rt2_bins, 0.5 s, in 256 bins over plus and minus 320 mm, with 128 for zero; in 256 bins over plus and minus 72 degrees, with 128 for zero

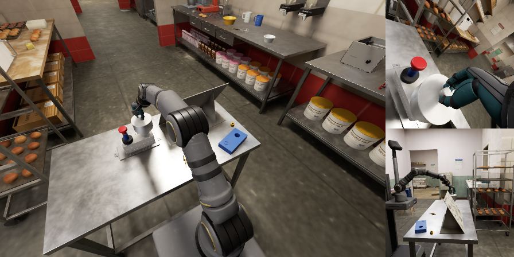R 659 71 1012, 1 0 -100, 94 35 0, 16, tips 13 23 105, 20 52 105, 6 51 106. Base. Head -28 46. Camera 11 121 1551, 61 -33 -72, -47 -88 0

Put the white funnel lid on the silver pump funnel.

0 123 124 143 130 126 139 127 128 123 128 128 134 128 128 134 128 128 128 128 128 128
